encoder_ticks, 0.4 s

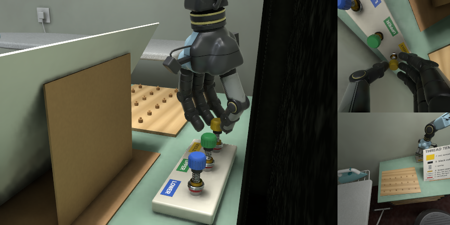R joints 31 55 44 97 -44 39 -107, 801 36 855, 14 15 -98, -76 65 0, 24, tips 0 -25 176, 30 20 178, 0 22 179, -30 21 178. Torso joints 498. Camera 843 -566 1077, -21 92 -34, 97 23 2
2396,2670,2553,3147,1545,2487,827,24,0,-25,176,30,20,178,0,22,179,-30,21,178,498

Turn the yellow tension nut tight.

2314,2613,2442,3173,1580,2417,1112,8,0,-20,174,30,19,177,0,19,177,-30,21,177,498
